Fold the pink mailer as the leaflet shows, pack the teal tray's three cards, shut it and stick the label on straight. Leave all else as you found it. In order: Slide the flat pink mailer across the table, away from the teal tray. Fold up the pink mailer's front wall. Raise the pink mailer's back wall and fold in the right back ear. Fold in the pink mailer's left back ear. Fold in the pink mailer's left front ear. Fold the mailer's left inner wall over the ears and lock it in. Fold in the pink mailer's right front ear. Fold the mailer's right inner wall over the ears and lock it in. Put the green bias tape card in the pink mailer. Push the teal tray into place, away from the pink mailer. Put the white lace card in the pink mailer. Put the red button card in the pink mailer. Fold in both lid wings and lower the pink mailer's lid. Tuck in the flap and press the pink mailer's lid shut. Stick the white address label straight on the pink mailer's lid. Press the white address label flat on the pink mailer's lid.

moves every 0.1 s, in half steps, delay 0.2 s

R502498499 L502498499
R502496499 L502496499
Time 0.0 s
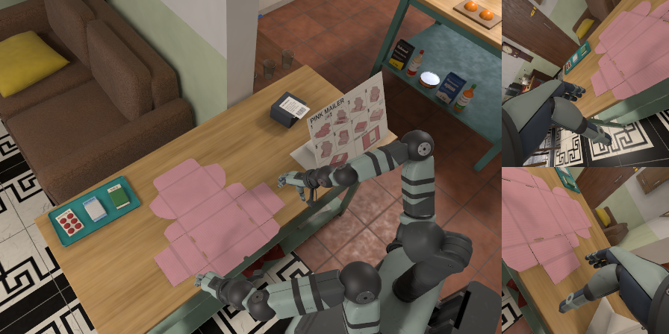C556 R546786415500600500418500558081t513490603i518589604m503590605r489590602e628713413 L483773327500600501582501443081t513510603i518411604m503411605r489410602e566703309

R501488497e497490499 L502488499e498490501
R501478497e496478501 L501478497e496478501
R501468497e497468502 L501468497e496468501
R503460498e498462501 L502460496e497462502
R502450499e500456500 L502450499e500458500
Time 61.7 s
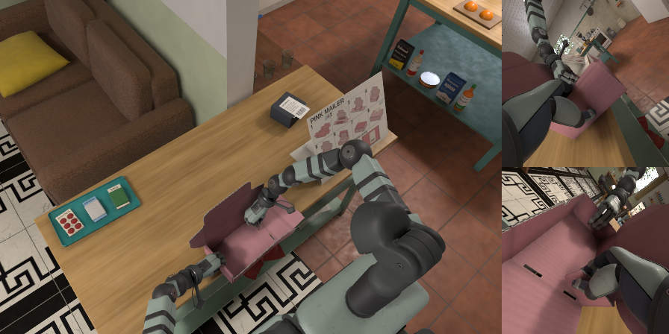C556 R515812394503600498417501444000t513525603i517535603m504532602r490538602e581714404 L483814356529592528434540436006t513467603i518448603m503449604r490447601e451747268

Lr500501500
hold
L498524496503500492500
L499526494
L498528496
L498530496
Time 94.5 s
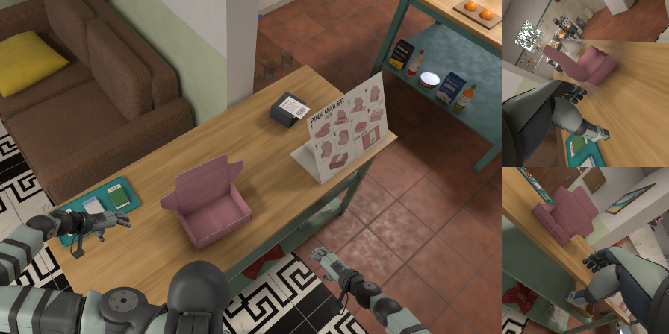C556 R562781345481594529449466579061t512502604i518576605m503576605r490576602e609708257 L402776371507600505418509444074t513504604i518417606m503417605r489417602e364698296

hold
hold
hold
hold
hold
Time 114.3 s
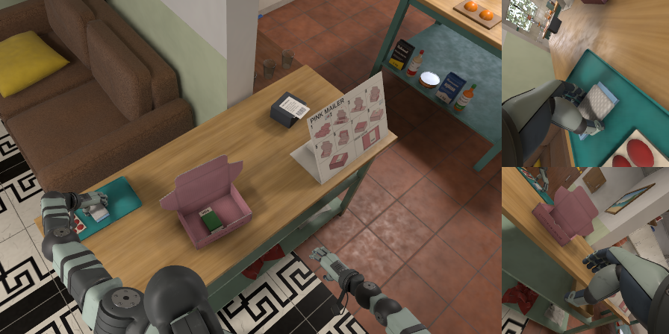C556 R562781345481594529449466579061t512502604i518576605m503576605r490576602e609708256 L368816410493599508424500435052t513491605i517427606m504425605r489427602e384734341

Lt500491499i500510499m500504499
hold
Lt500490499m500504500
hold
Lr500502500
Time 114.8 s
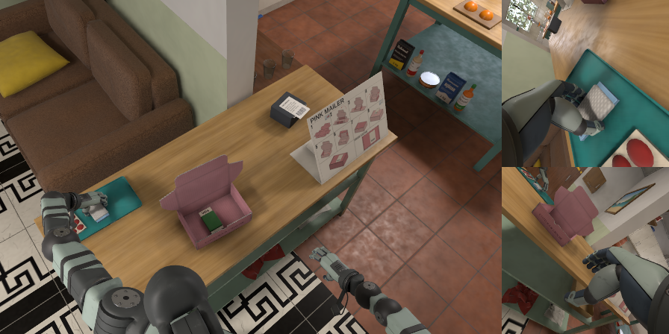C556 R562781345481594529449466579061t512502604i518576605m503576605r490576602e609708256 L368816410493599508424500435050t513491605i517429605m504428605r489428602e384734341

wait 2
L500474496
L500448496
L507436492
L521440487
L544450474500502500500
L567462462500504500500
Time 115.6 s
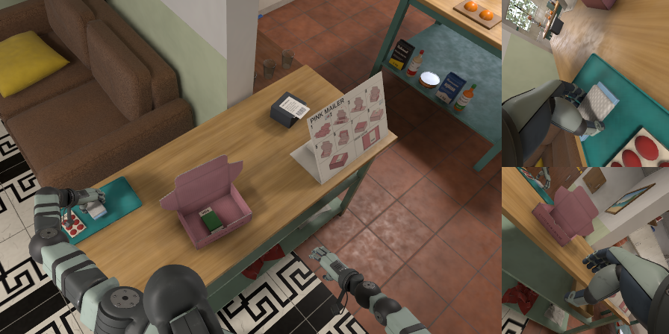C556 R562781345482594529449466579061t512502604i518576605m503576605r490576602e609708256 L368808410493599507425499434050t513491605i517429605m504429605r489429602e378727337

L586466454500506500500
L603468448501506498500
L613470442501506498500
L617474440500506500500
L618476441500506500500
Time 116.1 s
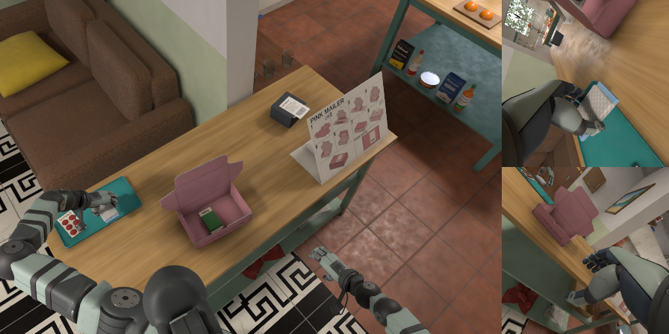C556 R562781345482594529449466579061t512502604i518576605m503576605r490576602e609708256 L386798400492599508423499437050t513491605i517429605m504429605r489429602e368714323

L620482442498506499500
L618486445498506499500
L619488452501506498500
L617488463501506498500
L614490477
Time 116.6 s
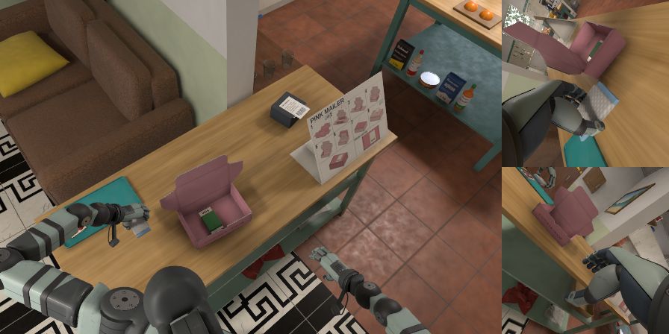C556 R562781345481594529449466579061t512502604i518576605m503576605r490576602e609708256 L417792386493599507420499440050t513491605i517429605m504429605r489429602e366710318

L613490495500504500500
L612492513500506500500
L609494531500506500500
L608496549500504500500e576552589
L608496561500504500500e589548587
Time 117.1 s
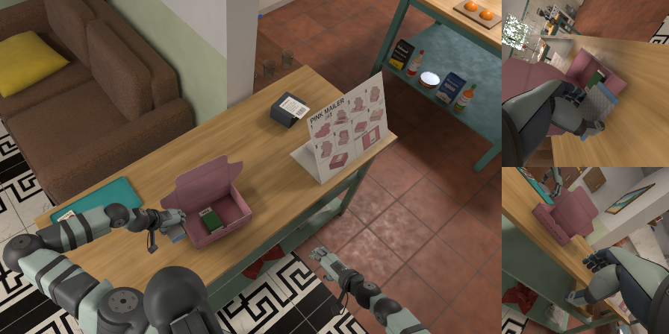C556 R562781345482594529449466579061t512502604i518576605m503576605r490576602e609708257 L448790382493599508417499444050t513491605i517429605m504429605r489429602e373719332

L607500567500504500500e599538581
L590498560501504498500e589526562
L550496530
L512498507
hold
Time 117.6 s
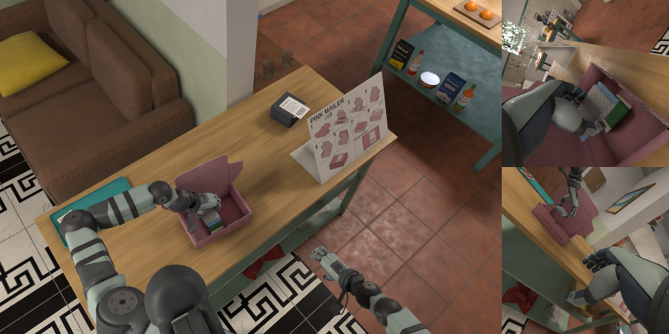C556 R562781345481594529449466579061t512502604i518576605m503576605r490576602e609708256 L473790396494599508415499447050t513491605i517429605m504429605r489429602e396730353

hold
hold
hold
L498500499
L497500501
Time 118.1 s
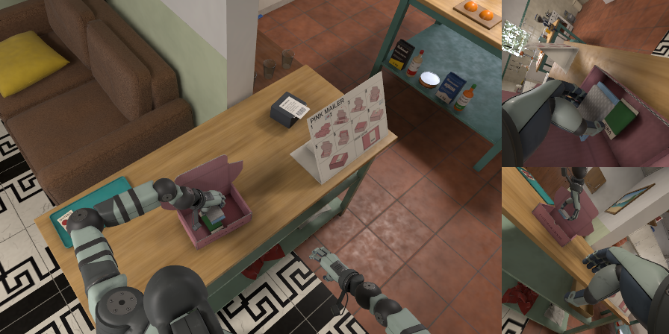C556 R562781344482594529449466579061t512502604i518576605m503576605r490576602e609708256 L477789399494599508415500447050t513491605i517429605m504429605r489429602e397730354

L497500498
Lt499489499m500502499r501502500
hold
hold
L498520503
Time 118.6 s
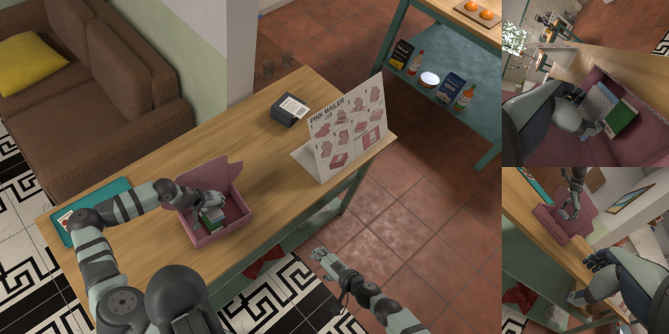C556 R562781344481594529449466579061t512502604i518576605m503576605r490576602e609708256 L477790399494599508415500447050t513491605i517429605m504429605r489429602e397730354

L495550509
L492570509
L492572509
L494560506e511530497
L497544501e511526497
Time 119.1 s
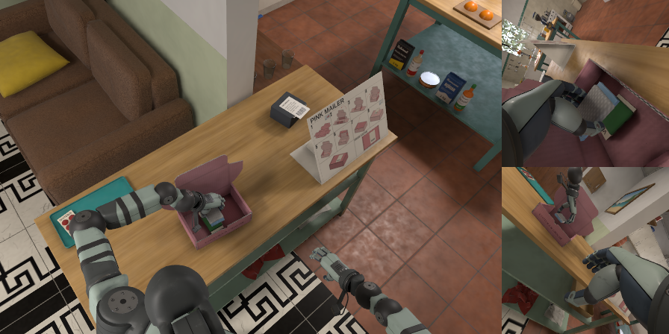C556 R562781344481594529449466579061t512502604i518576605m503576605r490576602e609708256 L476799401494600508415499447050t512491605i517429605m504429605r490429602e398733353

L498534499e510520499
L498528499e508516498
L499520497t501488499e507510499
hold
hold
